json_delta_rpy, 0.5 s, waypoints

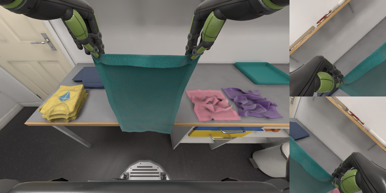R 358 -126 1229, 21 4 -98, 96 17 21, 1, tips 15 35 124, 22 50 126, 5 51 126, -13 47 122, -27 49 110. L 357 127 1231, 21 -5 -98, -96 17 -21, 0, tips 15 -44 125, 22 -56 127, 1 -52 127, -13 -47 121, -28 -49 109. Base. Head 0 49. Camera 100 0 1345, 66 0 -75, 0 -100 0

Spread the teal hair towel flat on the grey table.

{"right": {"position": {"x": 65.3, "y": -0.5, "z": -47.8}, "rotation": {"roll": -0.4, "pitch": 2.3, "yaw": -0.1}, "grip": 0.00, "thumb": {"thumb_x": 6.0, "thumb_y": 44.4, "thumb_z": -25.6}, "index": {"index_x": -4.0, "index_y": -27.5, "index_z": -14.9}, "middle": {"middle_x": -0.1, "middle_y": -14.7, "middle_z": -8.4}, "ring": {"ring_x": 0.0, "ring_y": -0.1, "ring_z": 0.0}, "little": {"little_x": 0.1, "little_y": 0.0, "little_z": 0.0}}, "left": {"position": {"x": 66.0, "y": 1.1, "z": -47.4}, "rotation": {"roll": 0.6, "pitch": 2.4, "yaw": 0.6}, "thumb": {"thumb_x": 6.1, "thumb_y": -44.4, "thumb_z": -28.9}, "index": {"index_x": -3.8, "index_y": 30.3, "index_z": -14.8}, "middle": {"middle_x": 4.5, "middle_y": 14.9, "middle_z": -8.2}, "little": {"little_x": 0.1, "little_y": 0.0, "little_z": 0.0}}, "base": {"forward": -0.1, "left": -0.2, "turn_left": 0.0}, "head": {"pan": 0.1, "tilt": 0.0}}
